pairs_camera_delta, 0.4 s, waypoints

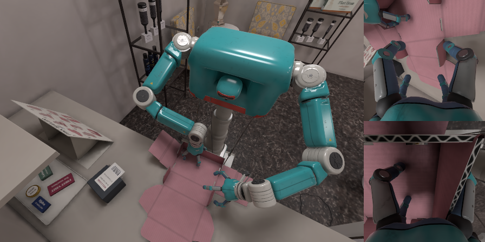R 67 190 912, -2 64 76, 95 -23 22, 96, tips 0 -55 123, 54 0 123, 0 54 123, -54 0 122. L 143 281 701, -50 25 83, 86 21 45, 96, tips 0 54 124, 54 0 123, 0 -55 123, -54 0 123. Base. Camera 1696, 1 -62 -79

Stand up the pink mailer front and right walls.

R: position x=-4 y=+9 z=+13 rotation rx=+2.7 ry=-0.1 rz=-0.1 grip=-1 thumb thumb_x=+0 thumb_y=+1 thumb_z=+1 index index_x=+0 index_y=+0 index_z=+0 middle middle_x=+0 middle_y=+0 middle_z=+1 ring ring_x=-2 ring_y=+0 ring_z=+3 | L: position x=-13 y=+19 z=-24 rotation rx=+21.9 ry=-17.1 rz=-7.7 grip=+1 thumb thumb_x=+0 thumb_y=+0 thumb_z=-1 index index_x=+0 index_y=+0 index_z=+0 middle middle_x=+0 middle_y=+0 middle_z=+0 ring ring_x=+1 ring_y=+0 ring_z=+1
